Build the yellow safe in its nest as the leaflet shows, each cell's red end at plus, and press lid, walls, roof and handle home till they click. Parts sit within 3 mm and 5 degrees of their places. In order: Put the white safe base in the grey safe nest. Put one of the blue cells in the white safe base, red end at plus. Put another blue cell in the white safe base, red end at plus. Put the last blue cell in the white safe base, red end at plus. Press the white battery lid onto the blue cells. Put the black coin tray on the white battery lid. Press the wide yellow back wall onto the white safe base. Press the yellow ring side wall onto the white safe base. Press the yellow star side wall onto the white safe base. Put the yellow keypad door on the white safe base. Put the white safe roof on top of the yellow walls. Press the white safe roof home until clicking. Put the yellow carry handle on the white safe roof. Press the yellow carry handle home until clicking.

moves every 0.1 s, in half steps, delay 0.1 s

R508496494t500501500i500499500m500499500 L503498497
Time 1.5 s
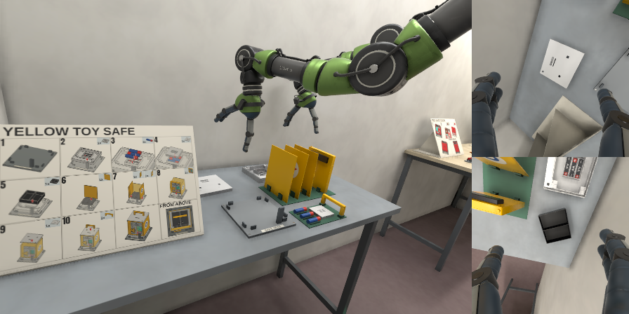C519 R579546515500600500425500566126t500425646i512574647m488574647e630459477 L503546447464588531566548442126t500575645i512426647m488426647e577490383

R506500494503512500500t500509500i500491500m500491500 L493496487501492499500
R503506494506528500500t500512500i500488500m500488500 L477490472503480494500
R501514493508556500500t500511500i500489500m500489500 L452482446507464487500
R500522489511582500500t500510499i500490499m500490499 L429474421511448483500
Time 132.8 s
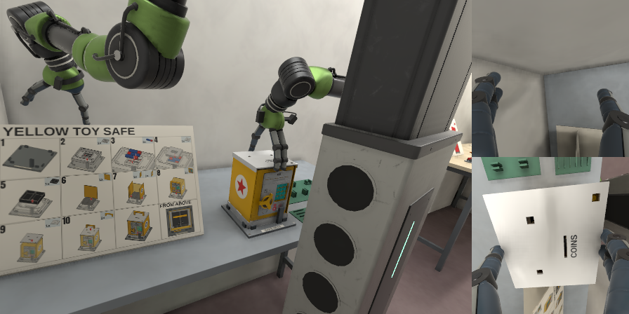C519 R529554417499600500549500413126t500427646i512573646m488572646e618495431 L377538424454584530588538528126t500575645i512426647m488426647e462498363

hold
R501490498
R501484498
R501484498
hold
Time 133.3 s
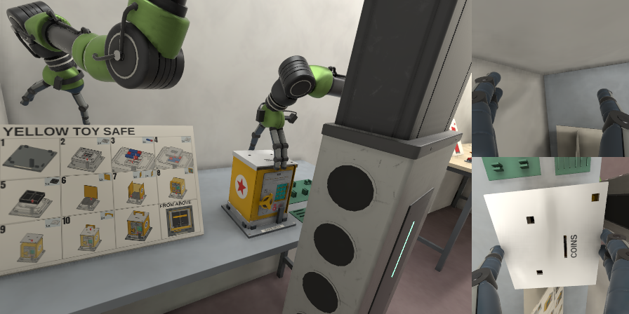C519 R529552417499600500549500413126t500427646i512573646m488572646e618495431 L377538424454584530588538529126t500575645i512426647m488426647e462498363

hold
hold
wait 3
R501504498
R501508498500500503500
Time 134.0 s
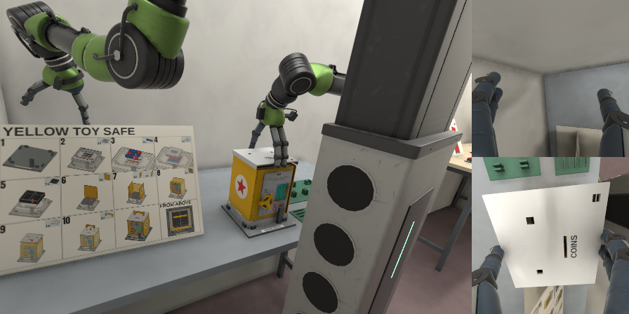C519 R529552417499600500548500413126t500427646i512572646m488572646e618495431 L376538424454584530588538529126t500575645i512426647m488426647e462498363

R501510498
R503512500
R503510500
R503510500
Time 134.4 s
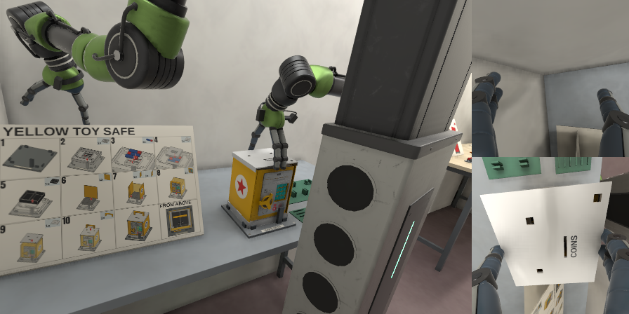C519 R528553416498600500549501413126t500427646i512573646m488572646e619495432 L376538424454584530588538529126t500575645i512426647m488426647e462498363

R501498498
R501496498t500507502i500492503
hold
hold
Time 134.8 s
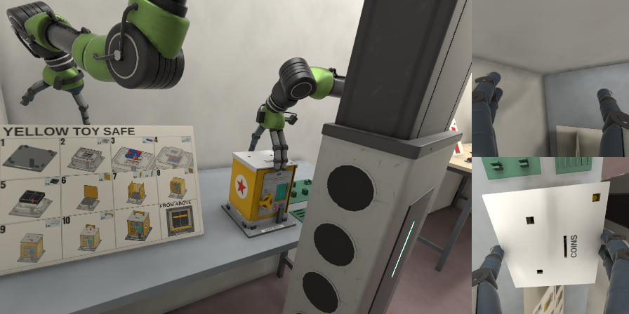C519 R529554417498600500549501413126t500427646i512572646m488572646e619495432 L377538424454584530588538529126t500575645i512426647m488426647e462498363

hold
hold
R501490498
R501484498
R501484498
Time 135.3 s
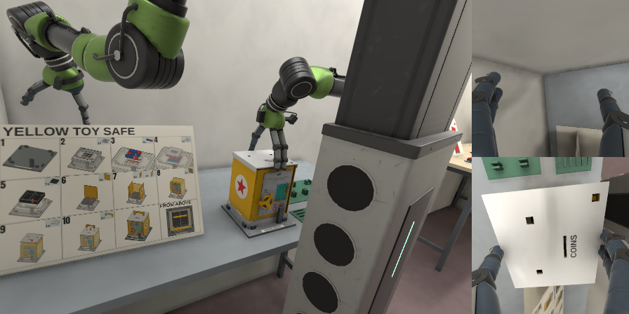C519 R529554417498600500549501413126t500426645i512572647m488572646e619495432 L377538424454584530588538529126t500575645i512426647m488426647e462498363

R501490498
hold
hold
hold
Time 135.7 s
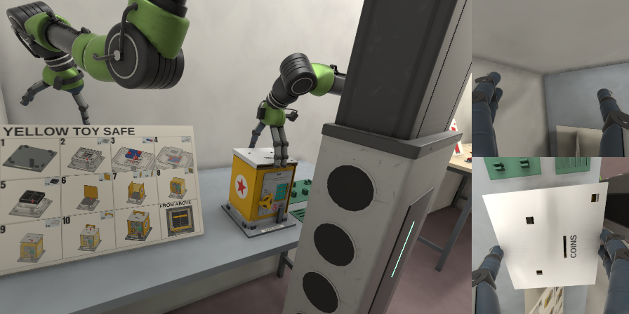C519 R529552417498600500548501413126t500426645i512572647m488572646e619495432 L376538424454584530588538529126t500575645i512426647m488426647e462498363

R501500498501500498500
R502504497502500494500
R502508497
R502510497501500496500
R501512498
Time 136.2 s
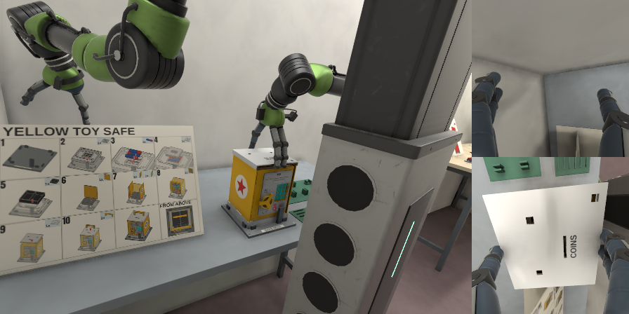C519 R529552416500600501549500413126t500426645i512572647m488572646e618495431 L377538424454584530588538529126t500575645i512426647m488426647e462498363

R501510498
R501512498
R501512498
R501498498
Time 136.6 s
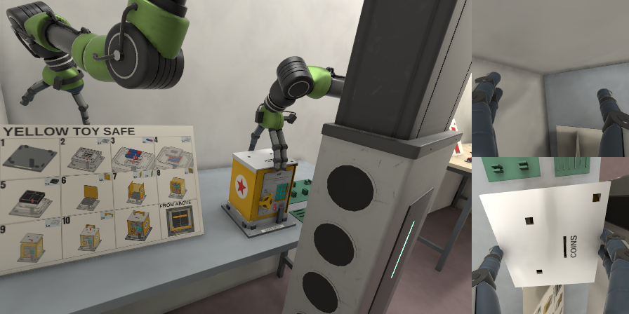C519 R529554416501600501549500413126t500426645i512572647m488572646e617496431 L376538424454584530588538529126t500575645i512426647m488426647e462498363

R501492498
Rt500509503i500494502
hold
hold
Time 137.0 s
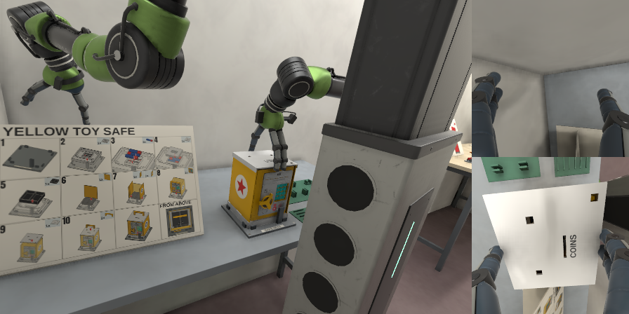C519 R529554416501600501549500413126t500426645i512572647m488572646e617496431 L377538424454584530588538528126t500575645i512426647m488426647e462498363

hold
R501490498
R501482498
R501482498
hold
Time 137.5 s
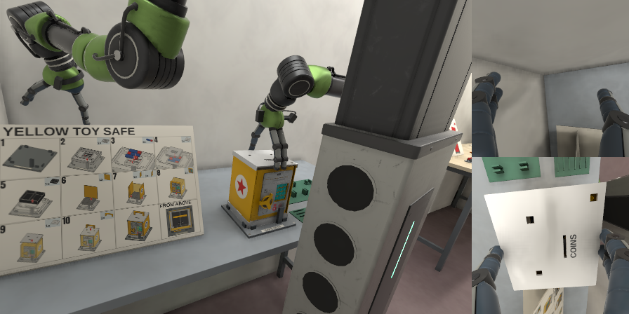C519 R529552416501600501549500413126t500426645i512572647m488572646e617495431 L377538424454584530588538529126t500575645i512426647m488426647e462498363

hold
hold
hold
R501498498504500501500
